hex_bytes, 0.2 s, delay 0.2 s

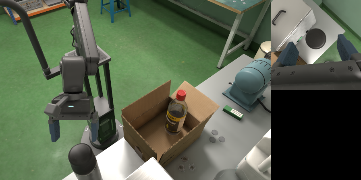R -160 498 289, 1 78 -63, -100 0 -1, 94. Camera 1621, 0 74 68, 100 0 0

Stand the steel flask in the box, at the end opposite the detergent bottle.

7937E49558128017EA004
